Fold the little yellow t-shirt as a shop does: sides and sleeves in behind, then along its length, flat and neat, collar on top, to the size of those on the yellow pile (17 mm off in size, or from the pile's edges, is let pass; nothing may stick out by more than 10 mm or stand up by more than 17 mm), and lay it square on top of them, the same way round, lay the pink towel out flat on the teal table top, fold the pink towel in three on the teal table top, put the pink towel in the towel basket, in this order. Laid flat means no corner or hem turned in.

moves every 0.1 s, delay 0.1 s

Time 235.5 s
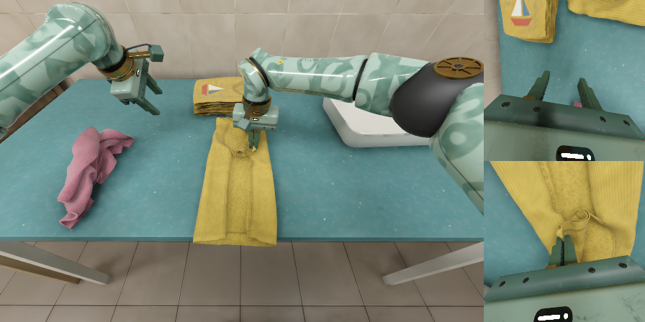C549 R509599344500600500401500513003e562530297 L441572361513589544501544410055e393545280 E500549

R500499484 L500499484 B516500500
R500500485 L500500485 B515500500
R500500486 L500499485 B514500500
R501500487 L500499487 B512500500
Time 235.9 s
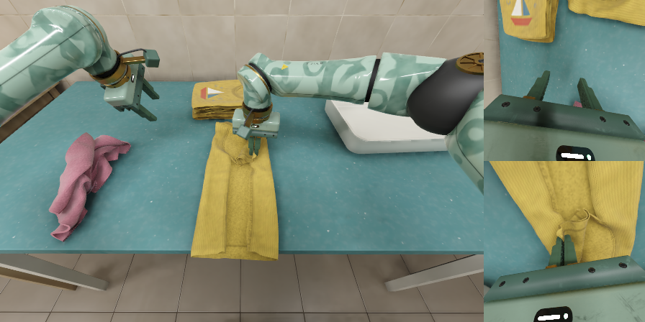C549 R509599338500600500401500513003e567529297 L441572354514589544501544410055e389545277 E500549

R501499489 L500500489 B510500500
R500499490 L501499490 B509500500
R500499492 L500499492 B508500500
R500499495 L500499495 B505500500
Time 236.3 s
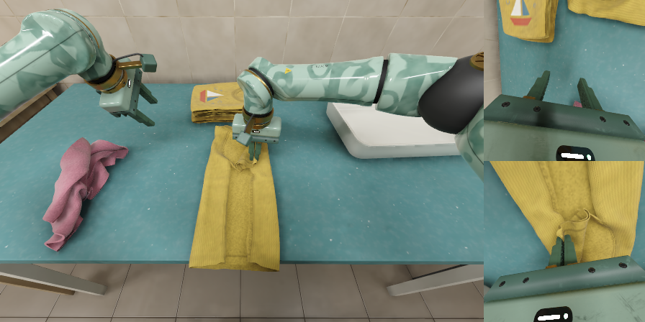C549 R509599333500600500401500513003e570528297 L441573349514589544501544410055e386545275 E500549

R500499497 B503500500
L500498497
hold
hold
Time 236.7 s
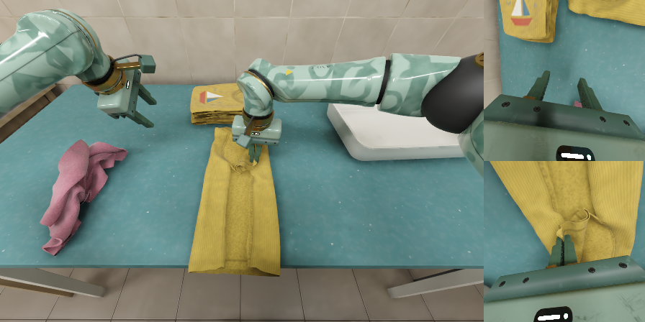C549 R509599332500600500401500513003e570528297 L441572348514589543501544410055e385545274 E500549

R499495500500501500500
R498490500500503500500
R496487501500504499500
R495487501500505499500
